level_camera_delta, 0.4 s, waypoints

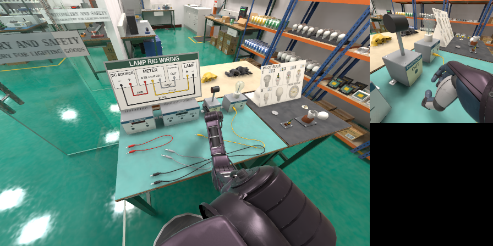R 175 553 562, -23 80 55, 92 0 39, 12, tips 14 22 91, 14 57 91, 5 36 62, -8 34 55, -18 33 50. Base. Camera 1440, 0 74 68, 100 0 0

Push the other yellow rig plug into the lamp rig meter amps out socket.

R480502455499448499501t500499500i500501500m500500500r500500500l500500500 B500500500
